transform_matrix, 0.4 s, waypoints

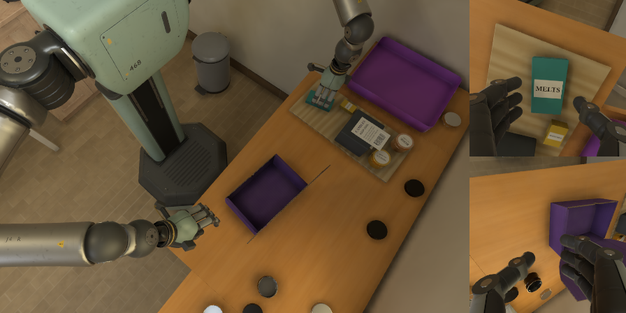R 489 -217 163, 22 49 -85, 0 87 50, 34, tips 0 -26 145, 23 25 147, 0 25 146, -23 25 147. L 482 435 65, -1 -1 -100, -25 97 -1, 69, tips 0 44 145, 23 -43 147, 0 -42 147, -23 -43 146. Base. Camera 618 -241 957, -24 28 -93, 75 66 0
right matrix: -0.976 0.003 0.219 0.489 0.112 0.866 0.487 -0.217 -0.188 0.499 -0.846 0.163; gripper: 0.034; thumb: 0.000 -0.026 0.145; index: 0.023 0.025 0.147; middle: 0.000 0.025 0.146; ring: -0.023 0.025 0.147
left matrix: -0.969 -0.245 -0.008 0.482 -0.245 0.969 -0.010 0.435 0.010 -0.008 -1.000 0.065; gripper: 0.069; thumb: 0.000 0.044 0.145; index: 0.023 -0.043 0.147; middle: 0.000 -0.042 0.147; ring: -0.023 -0.043 0.146
base: 0.000 0.000 0.000

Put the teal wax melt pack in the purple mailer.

right matrix: -0.976 0.008 0.219 0.489 0.114 0.870 0.479 -0.217 -0.187 0.492 -0.850 0.163; thumb: 0.000 -0.027 0.145; ring: -0.023 0.025 0.146
left matrix: -0.970 -0.244 -0.001 0.482 -0.244 0.970 -0.011 0.435 0.004 -0.010 -1.000 0.027; gripper: 0.070; thumb: 0.000 0.045 0.145; middle: 0.000 -0.043 0.147; ring: -0.023 -0.043 0.147
base: 0.000 0.000 0.001
